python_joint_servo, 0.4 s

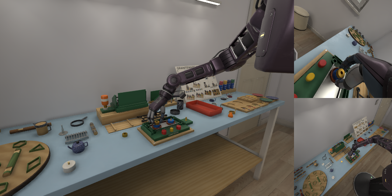R joints 33 58 -61 93 86 -40 -43, 437 -217 55, -1 -2 -100, 49 87 -2, 29, tips 12 19 105, 20 60 105, 6 60 105, -8 33 55, -18 33 49. Torso joints 752. Base. Camera 144 316 355, 52 -80 -29, -84 -55 -1
arm.servo_j([0.584, 1.011, -1.072, 1.617, 1.495, -0.704, -0.747])
arm.gripper.move(0.029)
arm.move_thumb(0.012, 0.019, 0.105)
arm.move_index(0.020, 0.060, 0.105)
arm.move_middle(0.006, 0.060, 0.105)
arm.move_ring(-0.008, 0.033, 0.055)
arm.move_little(-0.018, 0.033, 0.049)
torso.move(0.752)
base.move(0.000, 0.000, 0.000)

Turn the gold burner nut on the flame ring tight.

arm.servo_j([0.777, 0.817, -1.124, 1.247, 1.803, -1.268, -1.702])
arm.gripper.move(0.017)
arm.move_thumb(0.013, 0.025, 0.105)
arm.move_index(0.020, 0.055, 0.105)
arm.move_middle(0.006, 0.054, 0.105)
arm.move_little(-0.018, 0.033, 0.050)
torso.move(0.753)
